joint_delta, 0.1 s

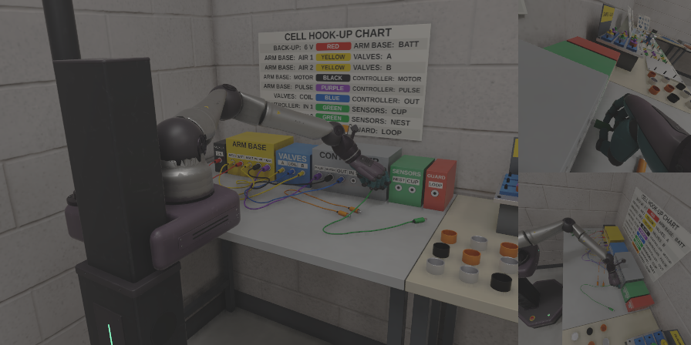R joints -22 83 -66 68 46 35 73, 712 -207 46, 34 0 -94, -1 -100 0, 2, tips 18 34 106, 18 57 108, 7 45 63, -10 43 55, -22 42 50. Torso joints 697. Base. Camera -543 -619 509, 79 54 -29, 56 -83 -4

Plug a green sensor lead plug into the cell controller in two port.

R503512487471494526529498t504521487i505479484m500500500r500500500l500500500 B500500500
